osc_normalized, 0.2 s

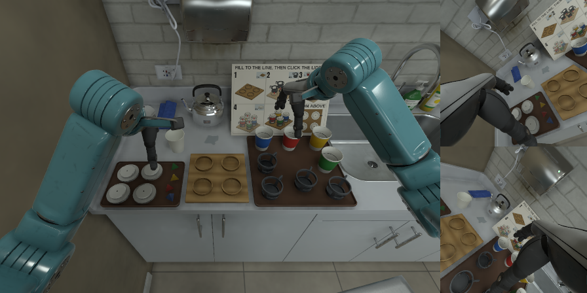R 490 -282 311, 0 0 -100, 100 0 0, 96, tips 15 -12 123, 21 106 124, 4 106 125. L 467 66 309, 0 0 -100, -100 0 0, 96, tips 15 12 123, 21 -106 124, 4 -106 125. Base. Head -12 47. Camera 95 -15 676, 67 -14 -73, -21 -98 0

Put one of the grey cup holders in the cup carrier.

[0.000, 0.000, 0.000, 0.000, 0.000, 0.000, -1.00, 0.000, 0.000, 0.000, 0.000, 0.000, 0.000, 0.000, 0.000, 0.000, 0.000, 0.000, 0.000, 0.000, 0.000, 0.000, -1.00, 0.000, 0.000, 0.000, 0.000, 0.000, 0.000, 0.000, 0.000, 0.000, 0.189, -0.246, -0.010, 0.000, 0.000]
